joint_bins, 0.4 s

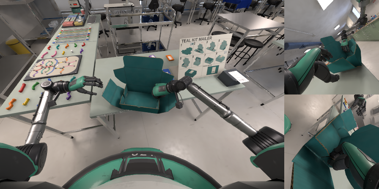R joints 28 41 -42 106 58 -60 -51, 459 -105 829, 31 -10 -94, 10 99 -7, 0, tips 16 40 124, 22 52 125, 4 50 124, -13 48 121, -27 48 108. L joints 16 30 9 74 111 -93 -89, 455 264 907, 17 -71 -68, -15 67 -73, 65, tips 15 -7 125, 21 -87 125, 4 -87 125, -13 -87 122, -28 -89 109. Torso joints 298. Base. Head 0 50. Camera 105 1 1344, 59 0 -81, 0 -100 0

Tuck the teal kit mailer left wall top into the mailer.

128 128 128 128 128 128 128 0 128 128 128 128 128 128 128 128 128 128 128 128 128 128 128 135 117 122 89 124 123 95 173 128 128 128 128 128 128 128 128 128 128 128 128 128 128 128 128 128 128 128 128 128
